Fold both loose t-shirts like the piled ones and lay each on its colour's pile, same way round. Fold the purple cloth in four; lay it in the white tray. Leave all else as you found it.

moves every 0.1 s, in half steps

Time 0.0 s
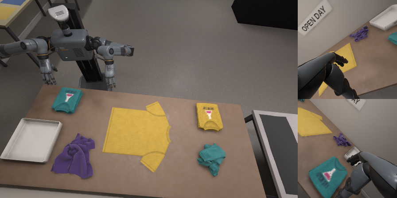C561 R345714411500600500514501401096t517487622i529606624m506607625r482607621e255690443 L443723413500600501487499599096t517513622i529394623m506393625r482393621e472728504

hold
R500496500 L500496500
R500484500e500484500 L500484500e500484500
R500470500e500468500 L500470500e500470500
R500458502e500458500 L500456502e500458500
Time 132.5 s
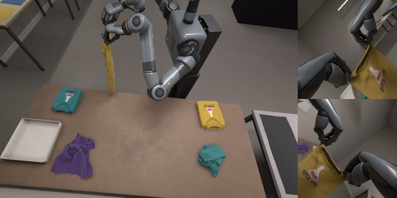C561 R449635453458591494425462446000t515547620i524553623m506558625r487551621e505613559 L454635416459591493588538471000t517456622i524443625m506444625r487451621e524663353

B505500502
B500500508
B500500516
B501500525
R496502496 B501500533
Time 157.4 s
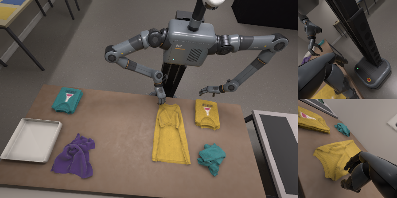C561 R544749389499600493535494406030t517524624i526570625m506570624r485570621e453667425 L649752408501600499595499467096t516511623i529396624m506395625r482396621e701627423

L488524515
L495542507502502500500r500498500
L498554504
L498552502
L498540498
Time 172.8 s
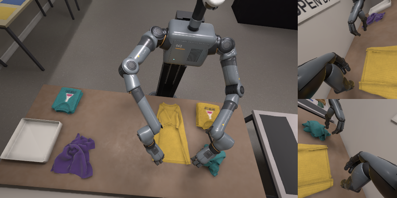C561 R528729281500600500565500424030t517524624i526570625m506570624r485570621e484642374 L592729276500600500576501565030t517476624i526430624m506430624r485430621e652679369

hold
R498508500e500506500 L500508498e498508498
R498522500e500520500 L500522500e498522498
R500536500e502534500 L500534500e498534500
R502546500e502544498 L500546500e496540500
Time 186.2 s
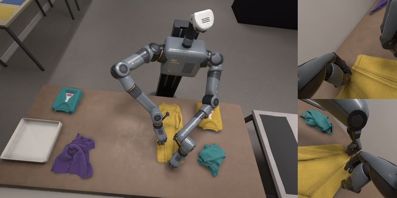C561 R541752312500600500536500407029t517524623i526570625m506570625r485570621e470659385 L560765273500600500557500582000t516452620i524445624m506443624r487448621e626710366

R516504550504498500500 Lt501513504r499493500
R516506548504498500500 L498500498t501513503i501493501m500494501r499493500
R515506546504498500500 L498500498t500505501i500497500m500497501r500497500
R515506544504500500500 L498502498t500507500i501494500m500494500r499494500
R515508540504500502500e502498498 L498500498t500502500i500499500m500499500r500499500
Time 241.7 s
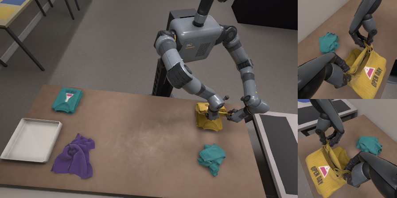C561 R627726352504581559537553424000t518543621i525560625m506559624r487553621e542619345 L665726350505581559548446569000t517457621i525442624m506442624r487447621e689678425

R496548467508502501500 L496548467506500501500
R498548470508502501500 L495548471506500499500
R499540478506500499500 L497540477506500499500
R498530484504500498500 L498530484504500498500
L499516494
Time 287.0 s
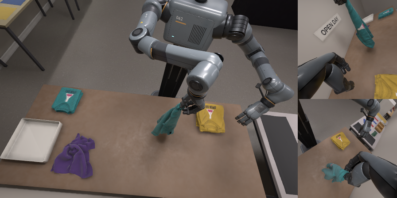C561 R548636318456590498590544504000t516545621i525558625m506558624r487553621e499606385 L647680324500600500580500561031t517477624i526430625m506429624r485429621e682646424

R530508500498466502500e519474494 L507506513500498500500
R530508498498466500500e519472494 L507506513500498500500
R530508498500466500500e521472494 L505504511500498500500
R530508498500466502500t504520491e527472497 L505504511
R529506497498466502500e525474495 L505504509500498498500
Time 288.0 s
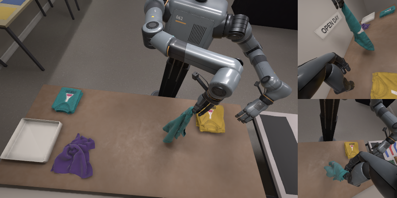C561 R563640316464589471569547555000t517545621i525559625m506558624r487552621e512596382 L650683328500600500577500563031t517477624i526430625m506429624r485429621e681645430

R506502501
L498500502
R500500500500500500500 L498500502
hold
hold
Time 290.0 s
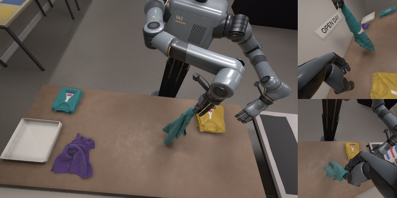C561 R564640316464588470568547557000t517545621i525559625m506558624r487552621e513596382 L650683329500600500577500563031t517477624i526430625m506429624r485429621e681645430

hold
hold
hold
hold
hold
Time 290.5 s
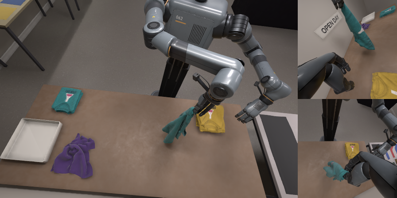C561 R564640316464588470568547557000t517545621i525559625m506558624r487552621e513596382 L650683329500600500577500563031t517477624i526430625m506429624r485429621e681645430

hold
hold
hold
hold
hold
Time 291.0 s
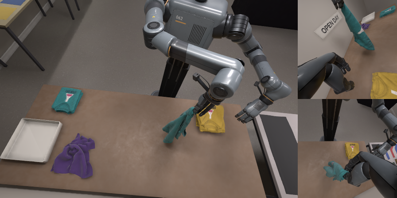C561 R564640316464588470568547557000t517545621i525559625m506558624r487552621e513596382 L650683329500600500577500563031t517477624i526430625m506429624r485429621e681645430

hold
hold
hold
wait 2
R498500502
R498508502e500508500 L500508500e500512500
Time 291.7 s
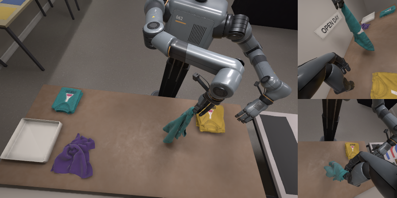C561 R564641316464588470568547557000t517545621i525559625m506558624r487552621e513596382 L650683329500600500577500563031t517477624i526430625m506429624r485429621e681645430

R500524500e500524500 L500524500e500528500
R500538500e502538500 L500540500e500540500
R500546500e500544500 L500546500e500542500
R500546500e500544500 L500546500e500542500
R500534500e502538500 L500534500e500540500
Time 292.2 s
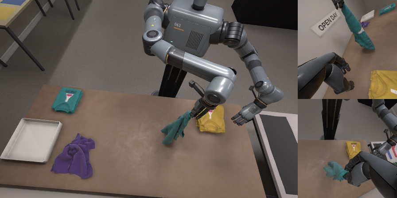C561 R564652315464588470568547557000t517545621i525559625m506558624r487552621e513606382 L650694328500600500577500563031t517477624i526430625m506429624r485429621e681655430

R500518502 L500518502e502526500
hold
R500498502
hold
hold
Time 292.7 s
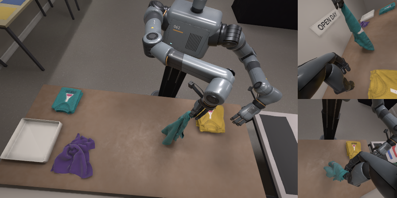C561 R564653316464588470568547557000t517545621i525559625m506558624r487552621e513609382 L650695329500600500577500563031t517477624i526430625m506429624r485429621e681658430

hold
hold
hold
hold
hold
hold
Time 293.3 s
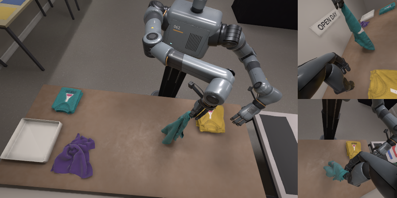C561 R564653316464588470568547557000t517545621i525559625m506558624r487552621e513609382 L650695329500600500577500563031t517477624i526430625m506429624r485429621e681658430

R487510505
R473524509
R456538515 L498500500
R445546520500498502500
R441552521
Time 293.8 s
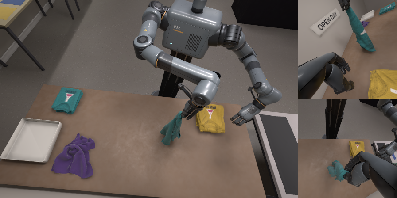C561 R554662319464588469567547557000t517545621i525559625m506558624r487552621e503614383 L650695329500600500577500563031t517477624i526430625m506429624r485429621e681658430

R443554520e440524517
R443552520t503520490
R443552520502500498500
R445554520
R443554520502500498500
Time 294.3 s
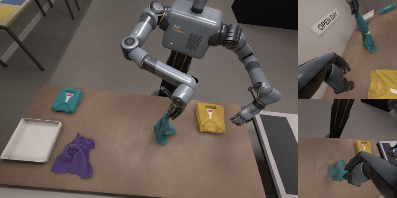C561 R539676325465589470567546558000t517545621i525559625m506558624r487552621e487622389 L650695329500600500577500563031t517477624i526430625m506429624r485429621e681658430

R443554520502500498500
R443554520502500498500
R445554520502500498500
R447554520502500498500
R445554520
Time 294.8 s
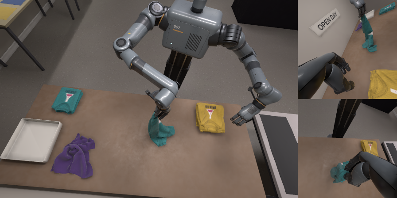C561 R525691330467590471568544559000t517545621i525559625m506558624r487552621e476630397 L650695329500600500577500563031t517477624i526430625m506429624r485429621e681658430

R445554520502500498500
R443554520
R443554520502500498500e472514529
R445554520
R445554520502500498500
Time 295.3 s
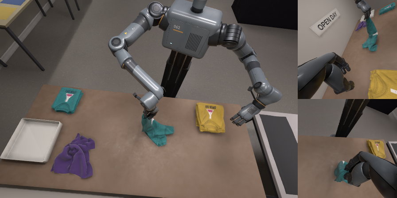C561 R510706336468591473569542559000t517545621i525559625m506558624r487552621e469635406 L650695329500600500577500563031t517477624i526430625m506429624r485429621e681658430

R445554520502502498500
R443554520502502498500
R443552520502502496500
R441554519502504496500
R443552520502504496500
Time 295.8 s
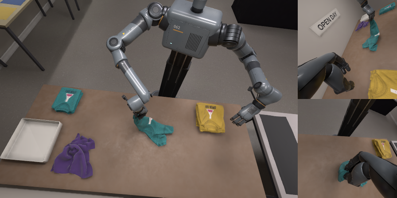C561 R495721341471592476572538558000t517545621i525559625m506558624r487552621e464640413 L650695329500600500577500563031t517477624i526430625m506429624r485429621e681658430

R443552520504504496500
R443552520504504496500
R443554520502504496500
R443552520502502496500
R443552520502502496500e501514508
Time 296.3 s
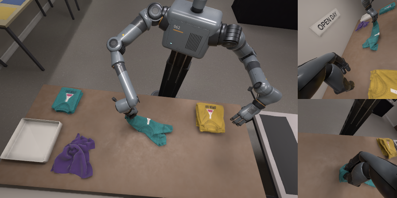C561 R480735347474594480575533557000t517545621i525559625m506558624r487552621e463645418 L650695329500600500577500563031t517477624i526430625m506429624r485429621e681658430

R445552520502504496500e504512504
R443552522502504496500
R443552520505504495500
R443552520505506495500
R442552517505508493500
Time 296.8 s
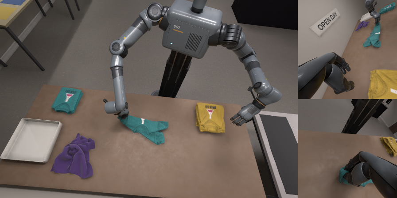C561 R464749352478596485579527554000t517545621i525559625m506558624r487552621e466650418 L650695329500600500577500563031t517477624i526430625m506429624r485429621e681658430

R444550518505508493500
R454540515505508495500
R468528512504506496500
R483514508
hold
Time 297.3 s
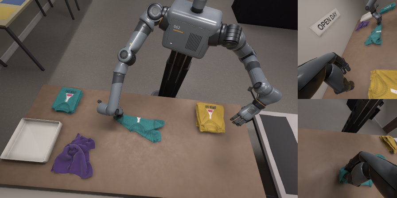C561 R456758355482598489583521551000t517545621i525559625m506558624r487552621e479655409 L650695328500600500577500563031t517477624i526430625m506429624r485429621e681658430

R498500500500500500500
hold
hold
hold
hold
Rt502514494i499486495m500493497r500501500
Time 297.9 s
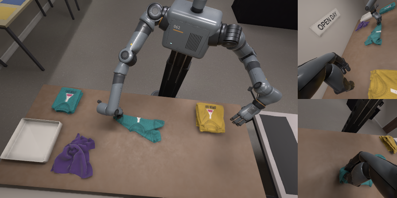C561 R456758355482598489583521551000t517545621i525559625m506558624r487552621e480655408 L650695329500600500577500563031t517477624i526430625m506429624r485429621e681658430

Rt501500500i500494498m500498499r500505500
R498500502t500490502i500500499m500501500r499507500
Rt500489502
R498498500t500490502i500501500
Rt500493501i500503500m500503500r500503500
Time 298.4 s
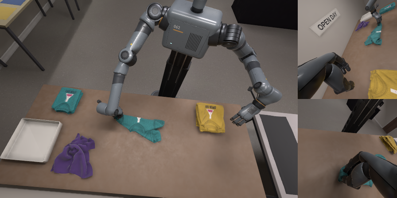C561 R455757355482598489583521551009t517534623i525559624m506559624r486559621e480655408 L650695329500600500577500563031t517477624i526430625m506429624r485429621e681658430

Rt500497500r500503500
R500498500t500498500i500503500m500503500r500503500
R498496500t500497500i500504500m500504500r500504500
R498496502
R498494502t500495500i500505500m500505500r500505500
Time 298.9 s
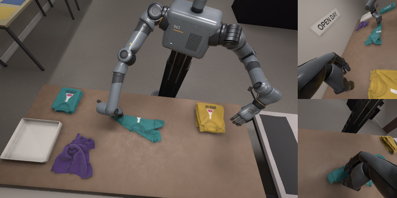C561 R455757356482598489583521551019t517529624i525564624m506565624r486564621e479655408 L650695329500600500577500563031t517477624i526430625m506429624r485429621e681658430

R498492502t500497500i500503500m500503500r500503500
R498490500t500495500i500505500m500505500r500505500
R498488500t500497500i500503500m500502500r500503500
R500486498500504500500t500496500i500503500m500503500r500504500
R498484500500510500500i500502500m500502500
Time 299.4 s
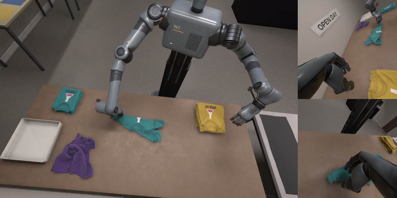C561 R455754355481598489584521550030t517523624i526570624m506570624r485571621e474653412 L650695329500600500577500563031t517477624i526430625m506429624r485429621e681658430

R500480500500512500500t500498500i500502500m500502500r500502500
R500476500500510500500t500498500i500502500m500502500r500502500
R500474502500510498500m500502500
R500472502500510498500t500498500i500502500
R500476500500508500500e476482515
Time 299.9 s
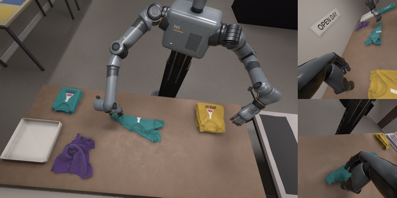C561 R455747356481598491589521541035t516521623i526573624m506573624r485573621e467651418 L650695329500600500577500563031t517477624i526430625m506429624r485429621e681658430

R500482500500506500500
R500490500
hold
hold
R500494498500508500500 L484502498500498500500
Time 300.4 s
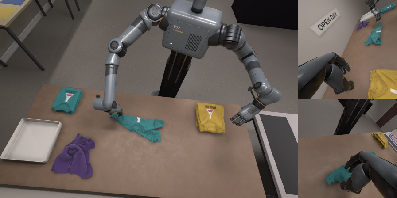C561 R455745356481598492590521539036t516520623i526573624m506573624r485573621e464649419 L650695328500600500577500564031t517477624i526430625m506429624r485429621e681658430

R500486496500516500500m500501500r500501500 L464506498500496500500i500499500
R500478496500524498500 L442510495500494500500
R500472496498532498500 L428514496500492502500
R501472494498534498500 L422516495500490502500
R503474494500534496500 L422516495500490500500t500501500m500499500r500499500
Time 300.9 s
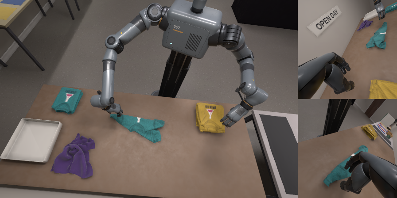C561 R455739354480598497597520514037t516520623i526573624m506574624r485574621e460646424 L632699328500600501572500569032t517477624i526429625m506429624r485429621e679661427

R503474492500534496500 L422516493498490500500
R503478494500534498500 L424518495500490502500i500499500
R503480492498534498500 L424520497500492502500
R503484494498534498500t500499500e484486516 L424520497500492502500r500499500
R505488495500534496500 L424520497498490500500e464538480
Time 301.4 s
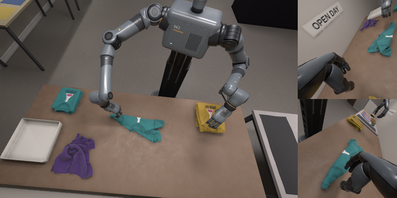C561 R456733353482598503597518482037t516520623i526573624m506574624r485574621e456643429 L612704327500600500566500575033t517478624i526428625m506428624r485428621e674668421

R505490495498534496500 L424520499500488500500t500501500i500499500m500499500
R503492494496534496500 L426522499500488502500
R503492494496534496500 L426524499500488502500
R505494495496534496500 L426524499500488500500
R507496495496534496500 L426526499500488500500t500501500m500499500r500499500
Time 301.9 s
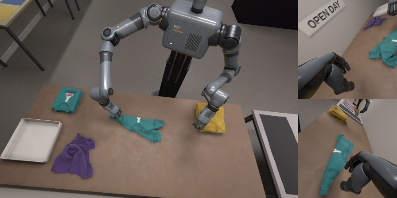C561 R457731351487599506587514452037t516520623i526573624m506574624r485574621e453642435 L591710327500600500558500582035t517479624i526427625m506427624r485427621e662678416

R505494493496534496500 L426526499500488500500
R507496495496534496500 L426528499500488502500i500499500
R507496495496534496500 L427528502500488502500
R509496495496534496500 L429528502500488500500t500501500
R507496495496534498500 L431528502500488500500
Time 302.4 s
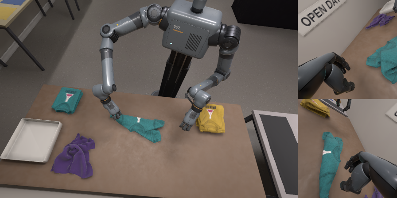C561 R459730349493600507567510426037t516520623i526573624m506574624r485574621e451641441 L571718327500600500548500588037t517480624i526426625m506427624r485427621e647686412

R507498493496534498500e492488513 L431528502500488500500
R507500493496534496500 L435528502500488500500
R509500493496534496500 L437526503500488500500
R509502495496532498500 L439526503500488502500
R511504495496532500500 L439524505500490502500e468502478
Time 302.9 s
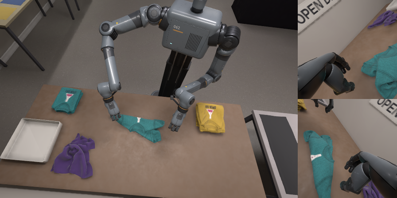C561 R461730347497600505541506409037t516520623i526573624m506574624r485574621e450639445 L554725328500600501538500593037t517480624i526426625m506427624r485427621e632690410

R513508493496534500500 L441524505500490500500e478498465
R513510491496534500500 L443526505500490500500e481496457
R513514491496534498500 L441526505500490502500e481494454
R511514491496534500500 L445526504500488500500e475494459
R511516491496534500500 L447526506500488500500e468496466
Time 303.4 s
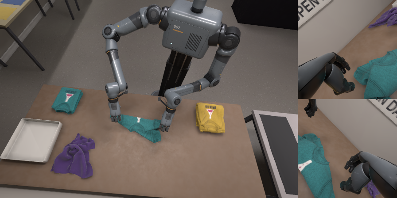C561 R465733345499600503511503401037t516520623i526573624m506574624r485574621e452646449 L539732330500600500528500596037t517480624i526426625m506427624r485427621e625688399

R511518493496536500500 L447526508500490502500e466494468
R511522493496536500500 L449524506500490502500e466492468
R513520491496534500500 L451522506502490500500e464490468
R511518493496526500500 L461520505502492500500e469490474
R507512495498520502500 L473514503500494500500e480492482
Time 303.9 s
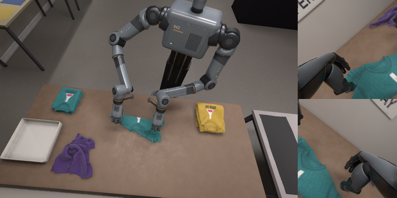C561 R467738343500600500481500402037t516520623i526573624m506574624r485574621e459660451 L527738331500600500519500598037t517480624i526426625m506427624r485427621e616686391

R504506498 L488508503
hold
R502498500498500500500
hold
R500500498 L500500500
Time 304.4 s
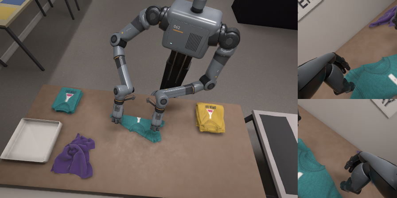C561 R468739343500600500478499402037t516520623i526573624m506574624r485574621e461662452 L526739331500600500518500598037t517480624i526426625m506427624r485427621e615686390

hold
hold
hold
R502506498504500498500 L500504498504498500500e499496492
R503514494508500499500 L502512496510496499500e498494484
